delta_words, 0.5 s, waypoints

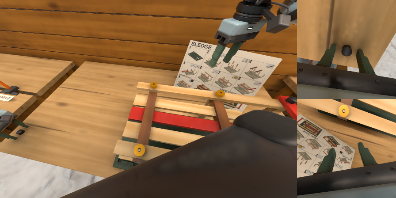R 261 200 333, 0 100 0, -94 0 -34, 54. L -653 498 181, 0 100 0, -18 0 -98, 50. Base. Head -20 52. Camera 512, 0 79 62, 100 0 0

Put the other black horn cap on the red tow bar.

R right 0 tipaway 0 L right 1 close 49 B500500500
